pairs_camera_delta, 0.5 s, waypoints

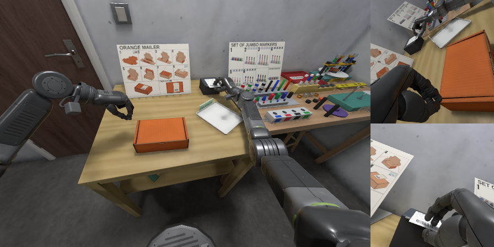R 193 -236 781, -50 -8 86, -5 -99 -12, 12, tips 15 34 124, 23 61 125, 6 60 126, -10 40 66, -21 39 60. L -233 -28 499, 11 61 79, -80 52 -30, 0, tips 15 -42 124, 24 -51 125, 6 -51 125, -10 -41 60, -21 -40 55. Base. Head -12 36. Camera 1268, 3 -70 -71

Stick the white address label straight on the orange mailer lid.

R: position x=+0 y=-3 z=-2 rotation rx=-0.1 ry=+0.0 rz=+0.0 grip=-8 thumb thumb_x=+0 thumb_y=+2 thumb_z=-1 index index_x=+0 index_y=-9 index_z=+0 middle middle_x=+0 middle_y=-3 middle_z=+0 ring ring_x=+0 ring_y=+0 ring_z=-1 little little_x=+0 little_y=+0 little_z=+0 | L: position x=+0 y=+0 z=+0 grip=+1 thumb thumb_x=+1 thumb_y=-3 thumb_z=-1 index index_x=+0 index_y=+2 index_z=+0 middle middle_x=+0 middle_y=+1 middle_z=+0 ring ring_x=+0 ring_y=+0 ring_z=+0 little little_x=+1 little_y=+0 little_z=+0 | base forward=+0 left=+0 turn_left=+0.0 | head pan=+0.1 tilt=+0.0
